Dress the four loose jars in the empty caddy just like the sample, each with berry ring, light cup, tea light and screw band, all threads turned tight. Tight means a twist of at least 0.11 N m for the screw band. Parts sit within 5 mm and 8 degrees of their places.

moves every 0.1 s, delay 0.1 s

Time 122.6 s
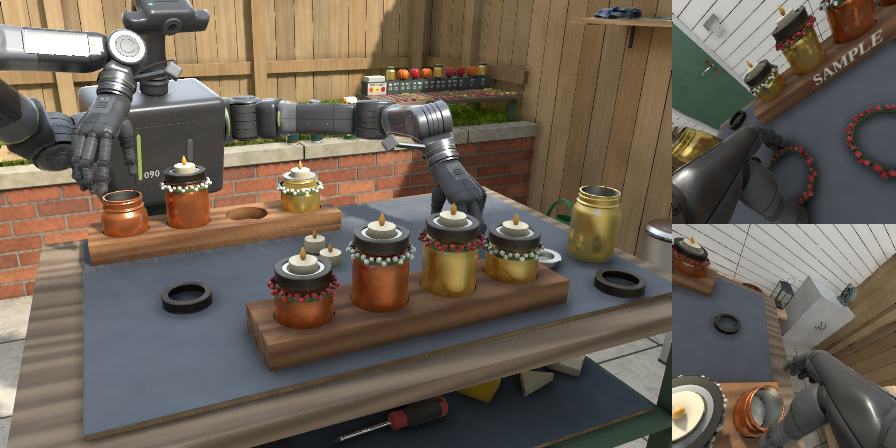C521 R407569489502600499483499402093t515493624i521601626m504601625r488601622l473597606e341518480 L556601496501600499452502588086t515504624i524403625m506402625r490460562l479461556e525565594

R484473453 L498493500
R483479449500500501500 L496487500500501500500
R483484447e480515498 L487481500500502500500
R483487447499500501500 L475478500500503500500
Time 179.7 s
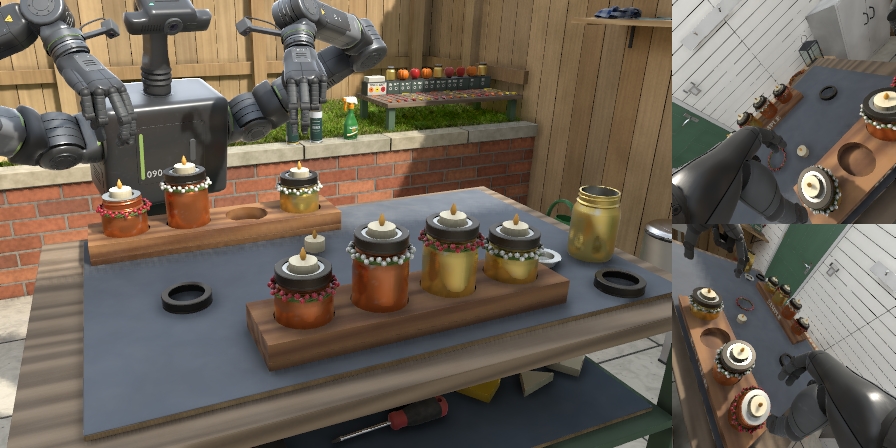C521 R407554493502600500581498441049t515514625i524579626m506578626r490540566l478539559e319536482 L484553522500600498483502599085t515503624i524403626m506403625r490459566l479461559e519525614

B503552445
B504558438
B505563433
B505566429
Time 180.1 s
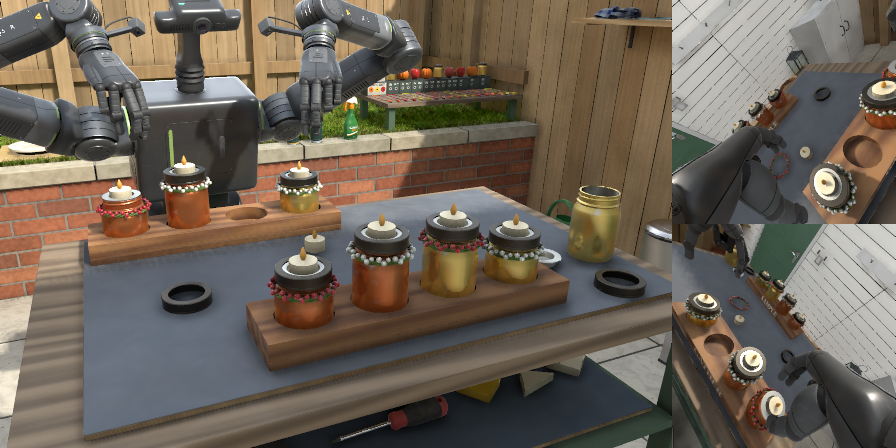C521 R411553504501600499570498429049t515514625i524579626m506578626r490540566l478539559e321535505 L492553520500600498499502600085t515503624i524403626m506403625r490459566l479461559e538525605

B506568427
B506566429
B505564432
B504560435
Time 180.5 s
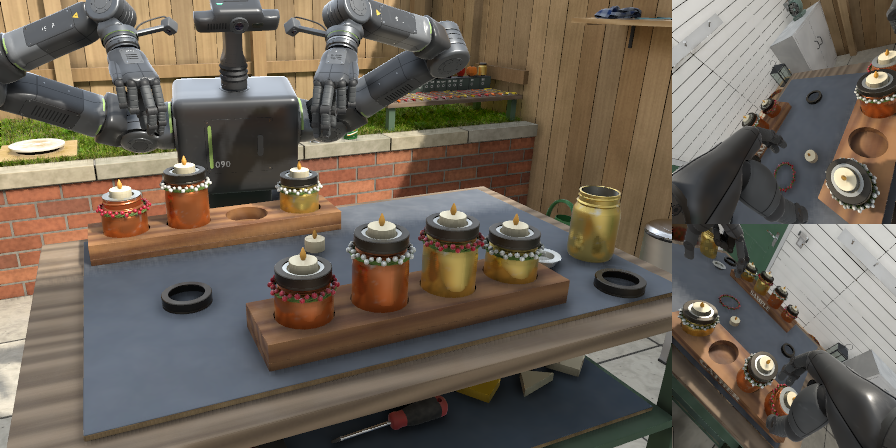C521 R417553516501600499554498416049t515514625i524579626m506578626r490540566l478539559e329536536 L499553514499600498520502598085t515503624i524403626m506403625r490459566l479461559e562525588

B504554442
B503545451
B502536461
B501525472
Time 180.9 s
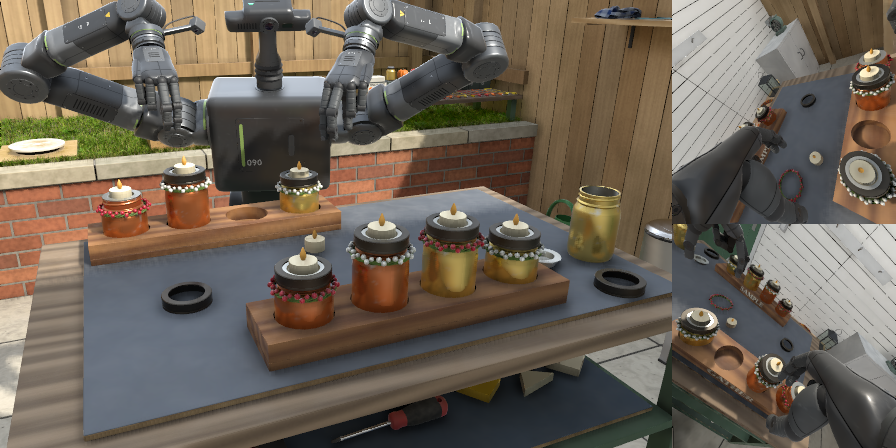C521 R424553523500600499540498408049t515514625i524579626m506578626r490540566l478539559e340536559 L504553508499600498536502593085t515503624i524403626m506403625r490459566l479461559e579525570

B501515484
hold
hold
hold
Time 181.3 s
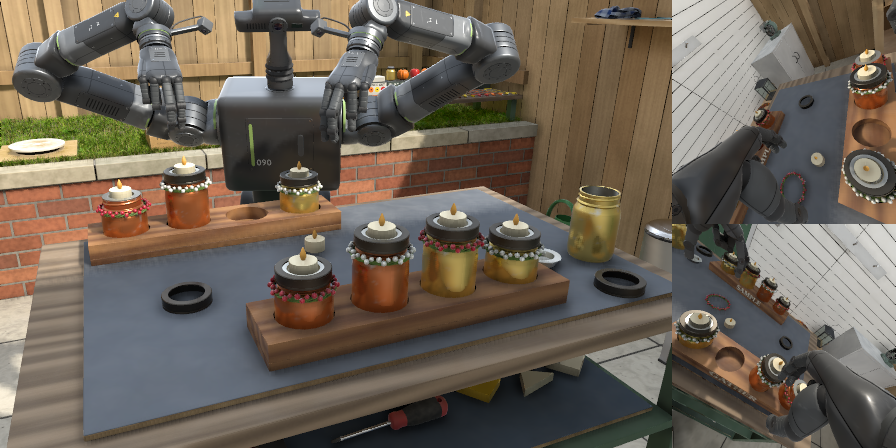C521 R425553525501600499536498407049t515514625i524579626m506578626r490540566l478539559e344536566 L504553507499600499540502592085t515503624i524403626m506403625r490459566l479461559e583525564

hold
hold
R503499495t500499500i499501500m500502500 L508500500500499500500t500502500i500498500m500498500
R504500487500501500500t500494500i499507500m500507500 L516501498500497500500t500506500i500494500m500494501
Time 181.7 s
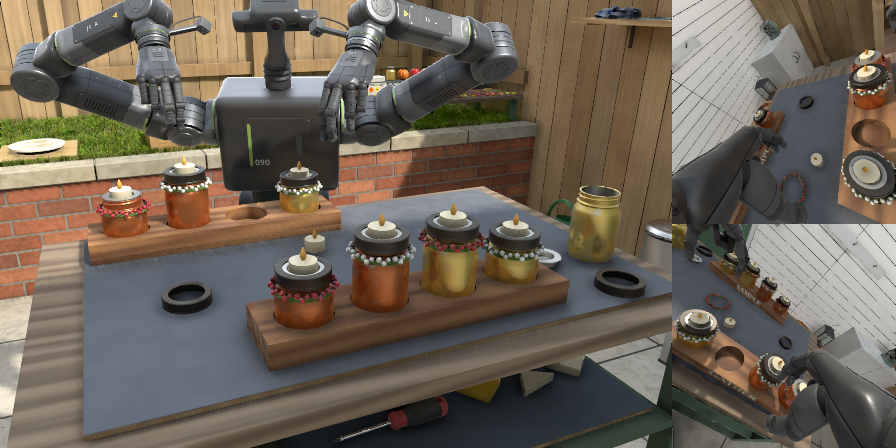C521 R424553525501600499536498407049t515514625i524579626m506579626r490540566l478539559e344536566 L504553507499600498539502592085t515503624i524403626m506403625r490459566l479461559e583525564

R507502475500502500500t500488500i500513500m500512500 L530502495500495500500m500495500
R510502464500503500500t500484500i500516500m500516500 L543504492500493500500
R513503454500504500500t500488499 L553505490500492500500e521521519
R515503449499505500500e522492474 L557505489500491500500e520521521
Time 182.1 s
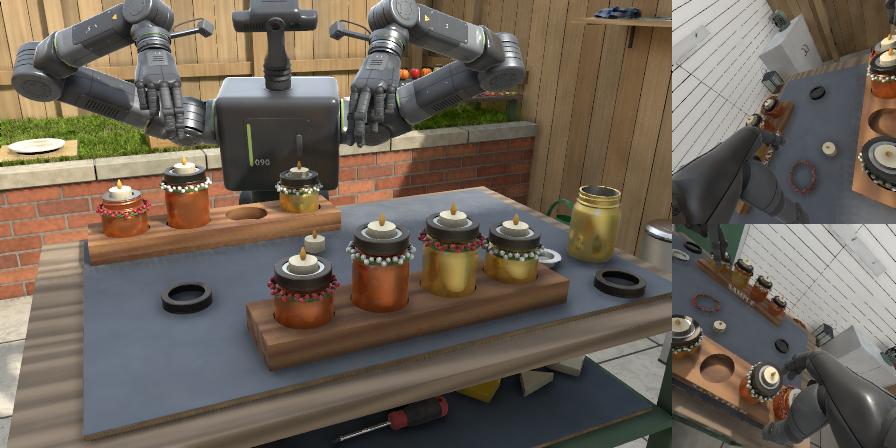C521 R428554513501600499533499406078t515501625i524594626m506593626r490540566l478539559e348534560 L518555504499600499532502595096t515509624i524397625m506398625r490459566l479461559e589530568

R515503447499505500500e524492474 L558504489500491500500e519521520
R514502448499504500500e525493474 L557505490500491500500e516521517
R514503447499504500500 L557506490500490499500e514521516
R514504447499505500500 L557506489500490499500e511518515
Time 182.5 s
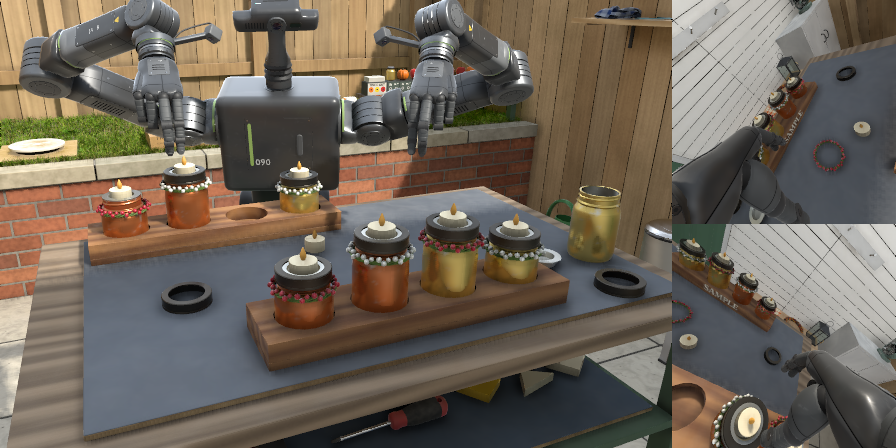C521 R434556491501600499527499404084t515497624i524596626m506597626r490540566l478539559e357532549 L542558499499600499520502598096t515509624i524397625m506398625r490459566l479461559e596539576

R514504447499505500500 L557505489500490499500
R513504448499505500500 L557504489499491500500
R513509448499504500500e534502475 L558504490499490499500
R513515449499504500500 L557505490500490499500
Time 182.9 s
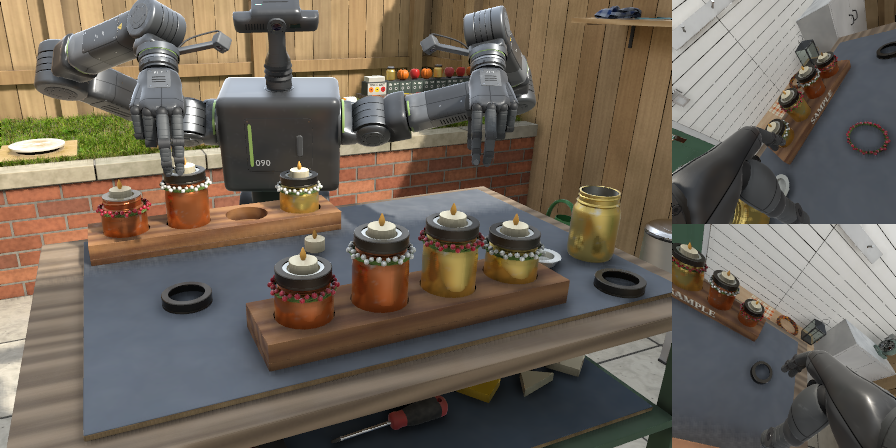C521 R440558468500600499520499402084t515497624i524596626m506597626r490540566l478539559e370531538 L566560494499600498506502600096t515509624i524397625m506398625r490459566l479461559e600547581

R512522452499504500500 L556505489500490499500
R510530458499504499500 L556505489500491500500
R508538465499503499500 L555504489500491500500e500501500
R506544473499502500500 L555504490500491499500e499498497
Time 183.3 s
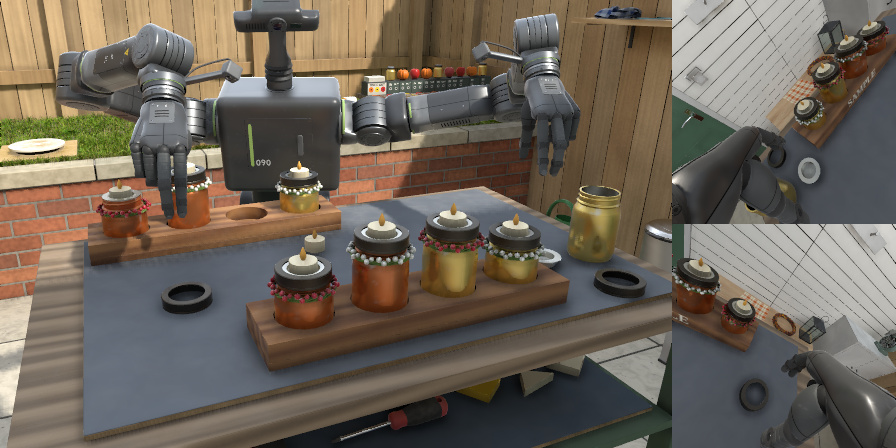C521 R445569449500600499515499401084t515497624i524596626m506597626r490540566l478539559e383536528 L590563489499600499492501600096t515509624i524397625m506398625r490459566l479461559e602550583

R503546483499502500500 L553503490499491499500e498497494
R501542490 L548504491499492499500e497496493
R500531496 L534502494499494499500e498498492
R499519499 L521500496500496499500e497497493
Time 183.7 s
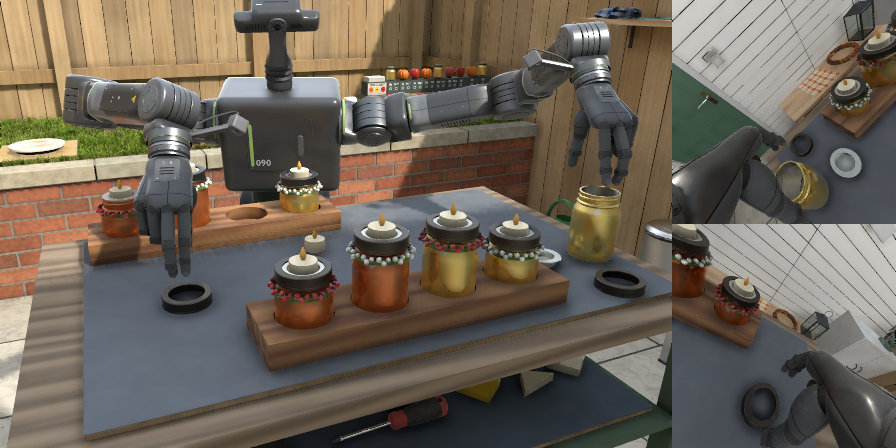C521 R447588442500600499513499401084t515497624i524596626m506597626r490540566l478539559e387544523 L612566485499600499480501598096t515509624i524397625m506398625r490459566l479461559e601549581

R499507501 L509499499e498498496
hold
hold
hold
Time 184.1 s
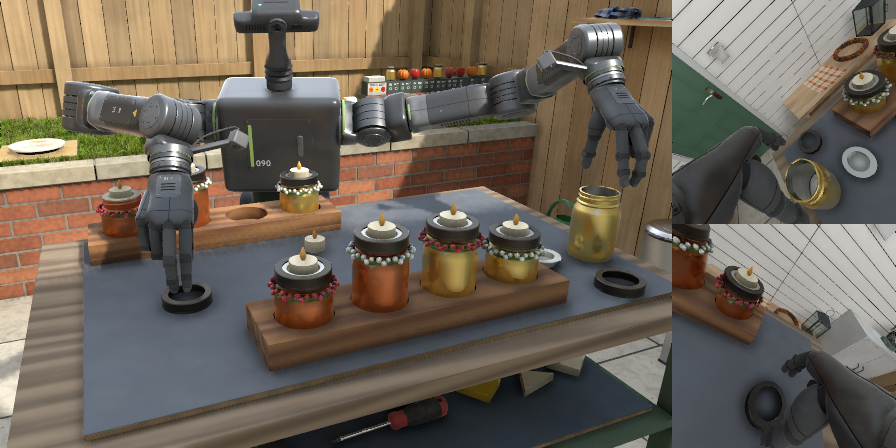C521 R447591442500600498513498401084t515497624i524596626m506597626r490540566l478539559e387547523 L616566484500600499478501598096t515509624i524397625m506398625r490459566l479461559e601549580

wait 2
R498499501 L497498500
R497499501 L496497500
R497498501
hold
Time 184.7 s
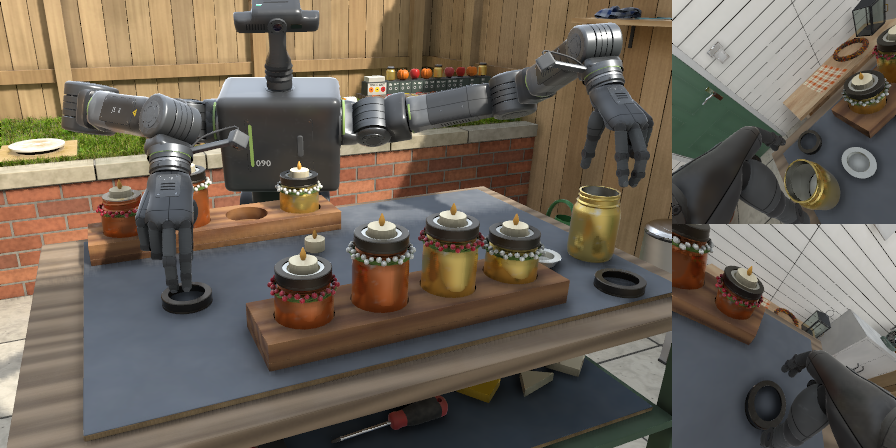C521 R447591442500600499513499401084t515497624i524596626m506597626r490540566l478539559e386547523 L615566484500600499478501598096t515509624i524397625m506398625r490459566l479461559e601549579

hold
R499499502
hold
Li499499500m500499500r500501501
Lt500501499i498498499m499498500r499502515l501503507
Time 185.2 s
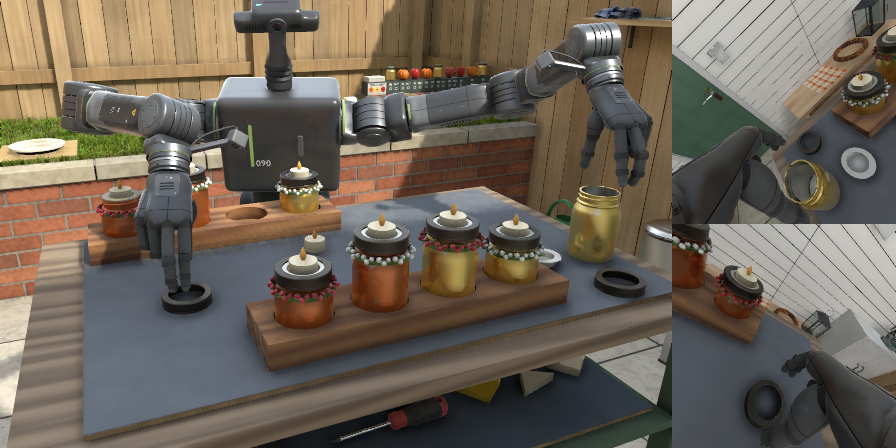C521 R447591442500600499513499401084t515497624i524596626m506597626r490540566l478539559e386547523 L615565484500600499478501598096t515509624i524397625m506398625r490459566l479461559e600548579

Lt500503499i498497499m498497500r497486543l501499528
Li498496499m498497500r496452552l497473546
Lr498438537l492444538
Ll492443516
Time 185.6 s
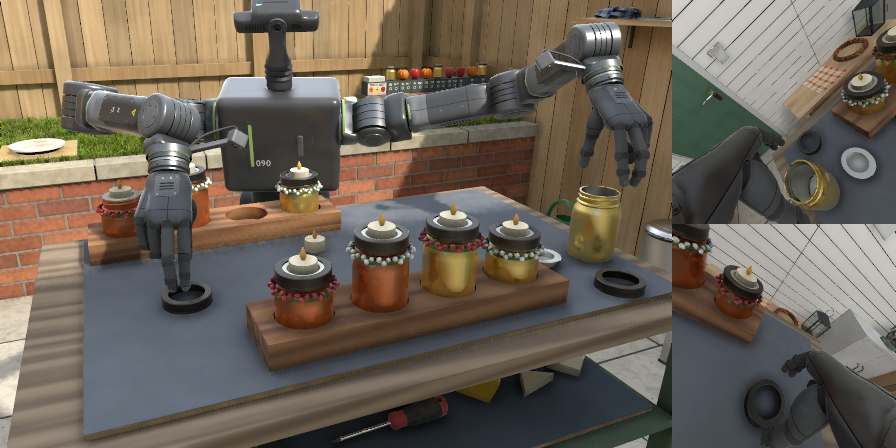C521 R447591442500600499513499401084t515497624i524596626m506597626r490540566l478539559e386547523 L615565484500600499478501598096t515511623i522396625m505395625r488446610l479459590e600549579

Lm500499500r501476500l496461496
Lr500489498l500484494
Ll501492496
hold
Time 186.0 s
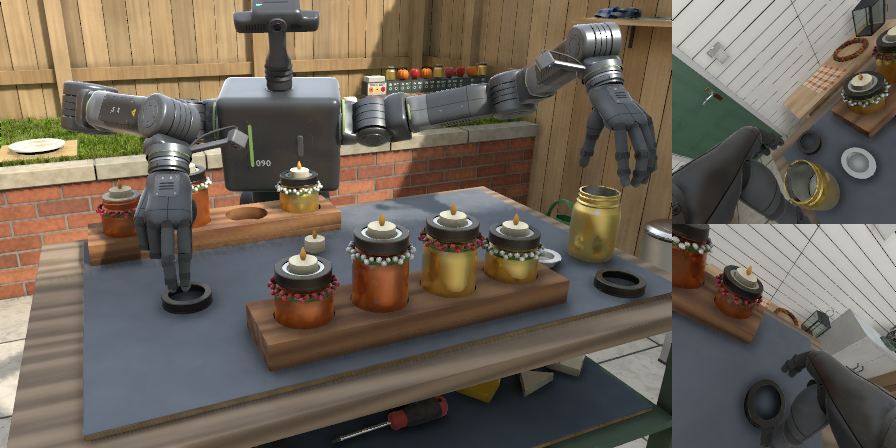C521 R447591442500600499513499401084t515497624i524596626m506597626r490540566l478539559e386547523 L615565484500600499478501598096t515512623i521396625m504394625r487396622l471399604e600549579

hold
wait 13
R499504501 L498504502t500497501i500502500m500503500r500503500l500502501
R499510501e501503499 L497510503m500504500r500504500
R499518501e501506498 L497517504500499500500
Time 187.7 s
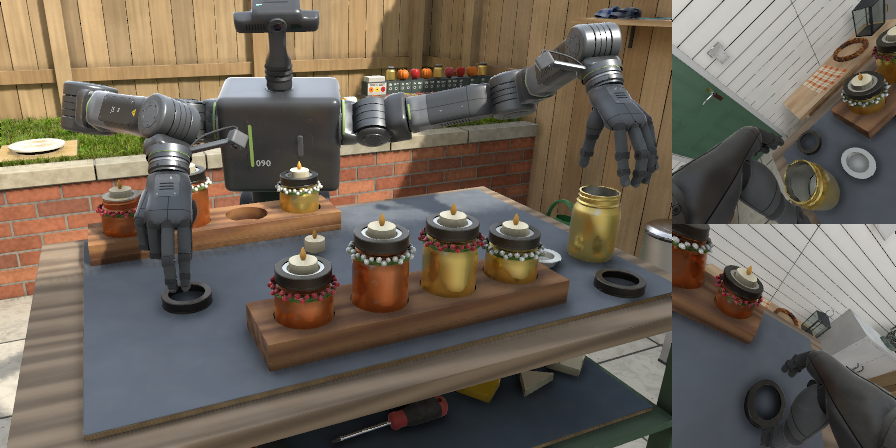C521 R447592442500600499513498401084t515497624i524596626m506597626r490540566l478539559e386547523 L615566484500600499478501598096t515511623i521397625m504394625r487394621l473397603e601549580

R500520501e500508498 L497522503
R499519501e500508498 L498528502
R499513501 L499529501
R499505501 L499523501
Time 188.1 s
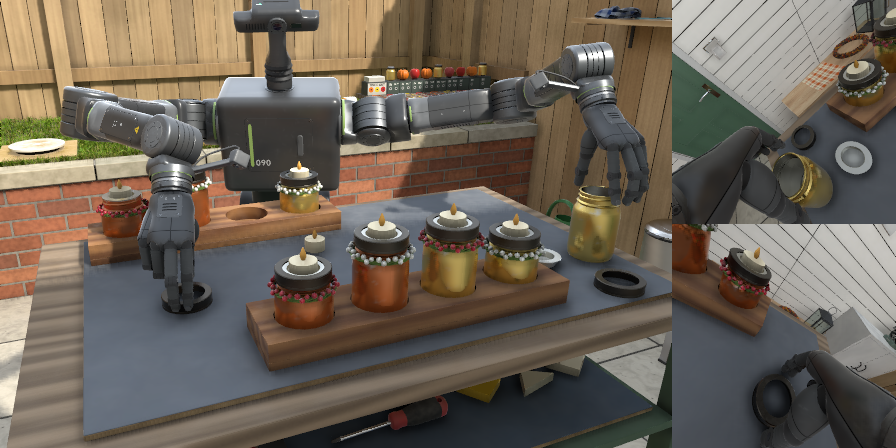C521 R447600442500600499513499401084t515497624i524596626m506597626r490540566l478539559e386550523 L614576485500600499477501597094t515509624i521402627m504397625r487397621l473401605e602553583

L499515502
L499506502
Li500495498
L499500501i500494498
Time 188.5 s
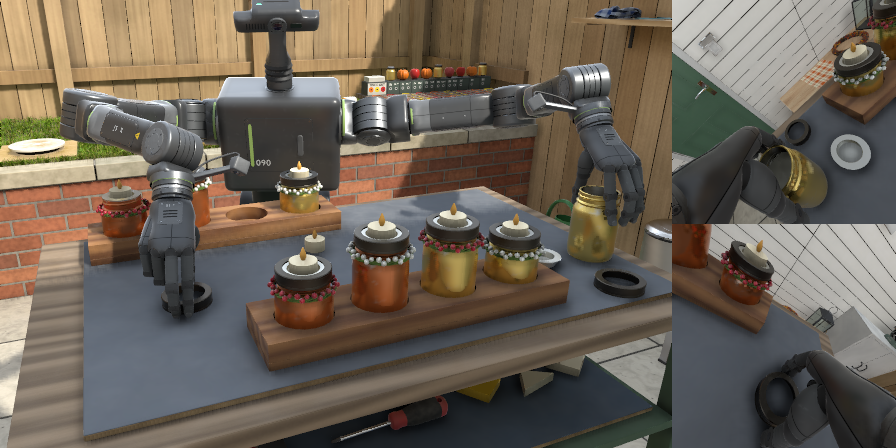C521 R447601442500600499513499401084t515497624i524596626m506597626r490540566l478539559e385550522 L614583485500600498477502597094t515509624i521402626m504397625r487397621l473401605e603556585

hold
Li501494498
Li500497499
hold
L499497502
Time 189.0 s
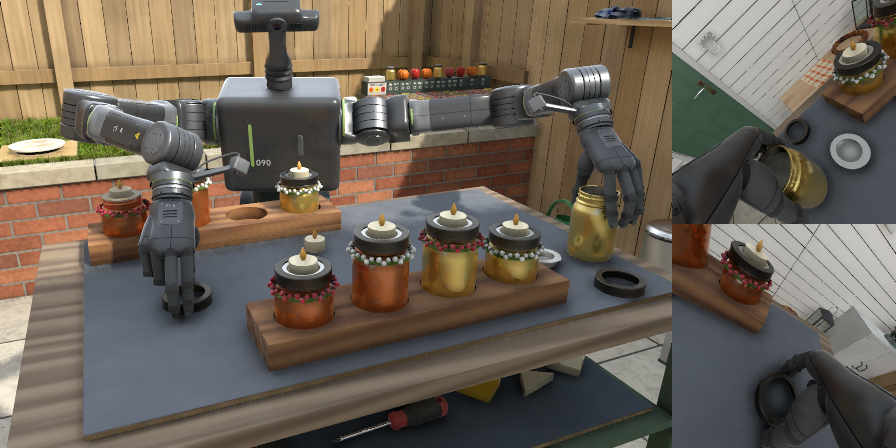C521 R447602442500600499513499401084t515497624i524596626m506597626r490540566l478539559e385551522 L614583485500600499477501597096t515509624i521399626m504397625r487397621l473401605e603556585

Li500498499
hold
hold
Rt500506500i500497499m500496499 Lt500494500i500495498m500505500r500505500l499505502
hold
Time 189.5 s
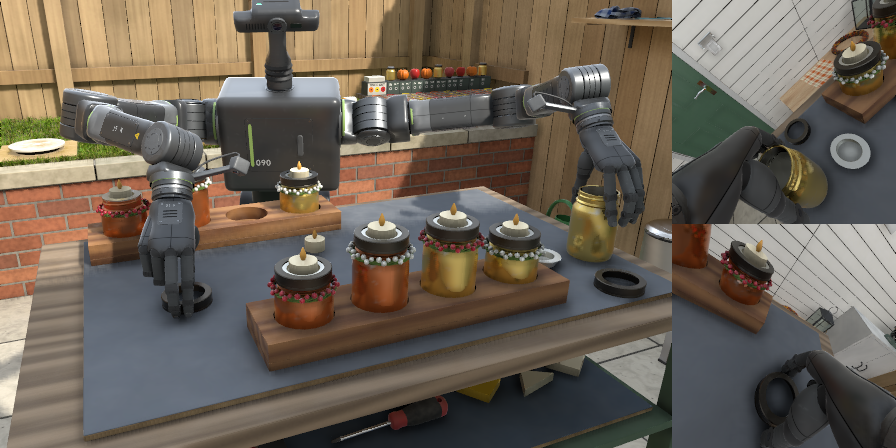C521 R447602442500600499513499401084t515497624i524596626m506597626r490540566l478539559e385550522 L614583485500600499477501597094t515509624i521401626m504398625r487397621l473401605e603556585

Rt500505500i500496500m500495500 Lt500494500m500505500r500505500l500505502
Rt500505500i500494500m500495500 Lt500494500m500505500r500506500l500506502
Rt500505500i500494500m500495500 Lt500494500m500505500r500506500l500505501
Rt500505500i500495500m500495500 Lt500494500m500505500r500506500l499503500
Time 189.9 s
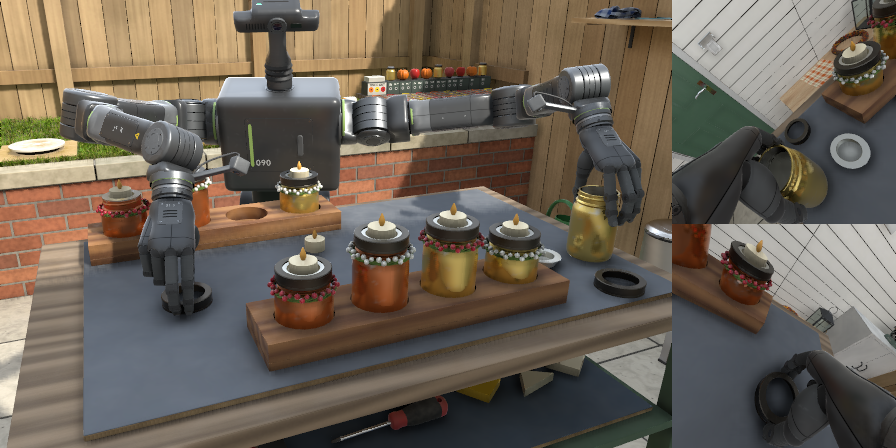C521 R447601442500600499513499401071t515504624i524590625m506590625r490540566l478539559e385550522 L614583485500600499477501597083t515500624i520400626m504405625r487405621l473413610e603556585

Rt500501500i500499500m500500501 Lt500497500m500505500r500506500l499500499
Rt501513500i500493500m500495500r500500499l501500499 Lt499500500m500505500r500506500l499498498
Rt501526498i499487500m500489498r500500497l501500497 Lm500505500r500505500l499497498
Rt502535495i499482499m500484497 Lt500487501i500502501m500502500r500496500l499490497
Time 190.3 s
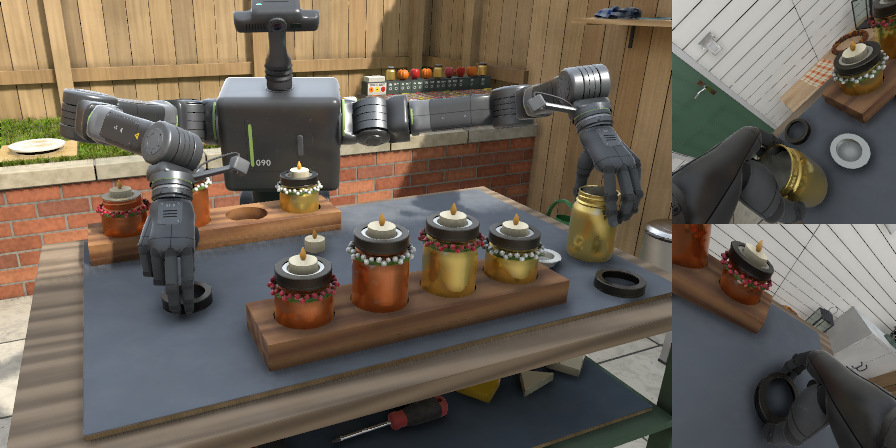C521 R447602442500600499513499401068t515505624i524589625m506589625r490540565l479539559e385550522 L614583485500600499477501597079t515499624i520399626m504410625r487413621l473416610e603556585

Rr500500497l501500497 Lt501473499i500509502m500504500
Rt502534495i499481499m500483498r500500497l501501497 Lt502463496i500514503m500507500
R499496500i498481499m500483497 L499495500t502467496m500511499
R500490500r500500497l500500498 L499489500i500511502m500513499
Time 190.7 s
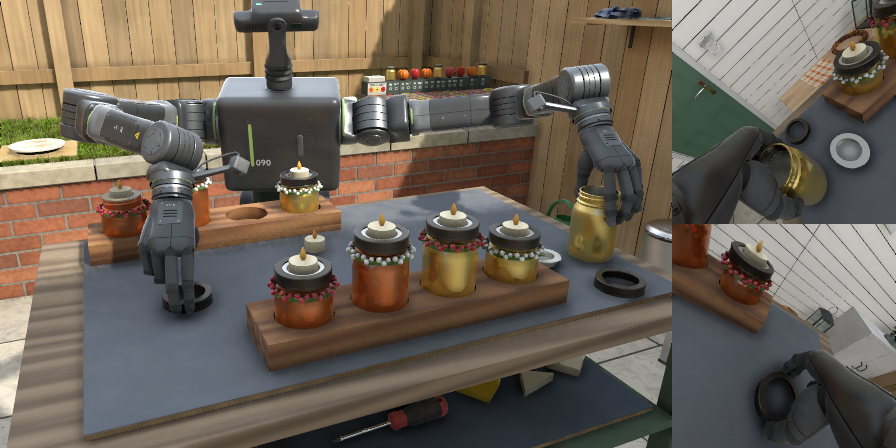C521 R447601442500600499513499401066t515506624i524588625m506588625r491540561l479540555e385550522 L614583485500600499477501597073t515494625i521403627m504408625r487408621l472407608e603556585

R498480503r500500497l500500498 L494480501499501500500t502467495
R495470507500499500500 L484471504499502500500
R489462514500497500500 L469467507499504500500
R482460523500495500500t503535494r499501498l500501499 L455469509500506499500
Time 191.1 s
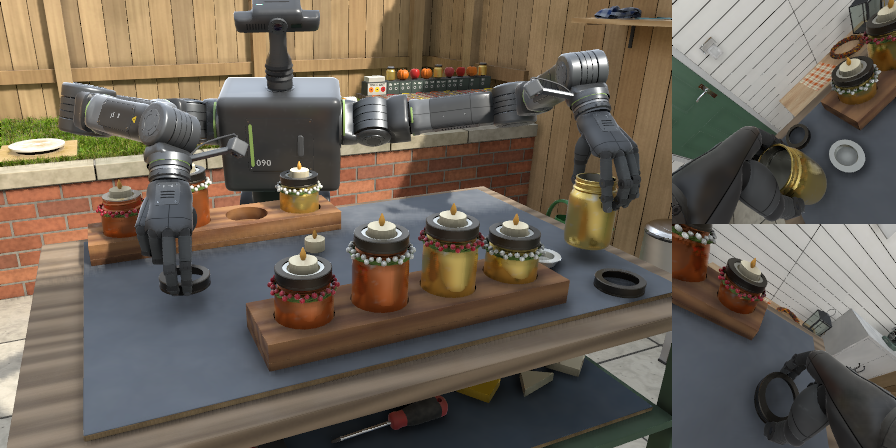C521 R446593443500600499514499401066t515506624i524588625m506588625r491540558l479540553e385548523 L611575486500600498479502598072t515494625i521404627m504409625r487408621l472406608e603555584

R475460531500493500500e469483520 L447474511500507499500
R471465536500492500500e464486524 L443479511500507500500
R469469539500491500500r500502499l500501499e463490527 L443482512500507501500
R469473540500490500500 L443484511500507501500
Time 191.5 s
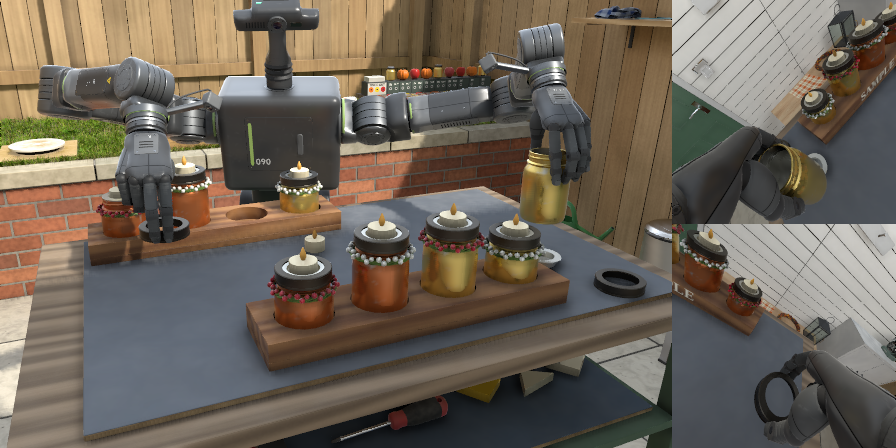C521 R436577456500600498524498403066t515506624i524588625m506588625r490541557l479541552e372541531 L589566490500600498488502599072t516494625i521404627m504409625r487408621l472407608e602552584

R468477541501490500500 L443487511500507500500e495488493
R468477542501490499500 L442485510500507500500
R466480543501490500500 L443485512500507500500
R466481544501490500500 L443485512500507501500
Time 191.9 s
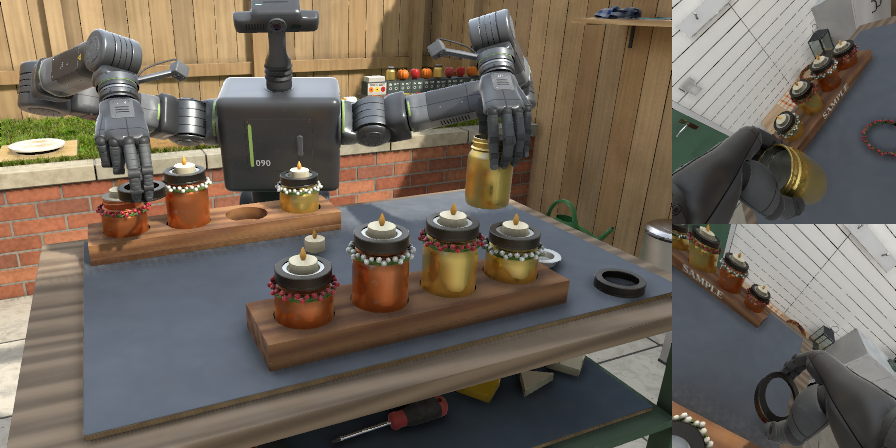C521 R423568473501600498537498407066t515506624i524588625m506588625r490542556l478542551e357541544 L566561494500600498498502600072t516494625i521404627m504409625r487408621l472407608e601547582

R467487543501490500500e471508535 L442485512500508501500
R469493540501491500500 L442485511500508500500
R476501531501493500500 L442485511500508500500e484474484
R486508518501496500500 L443486511500507500500e482473484
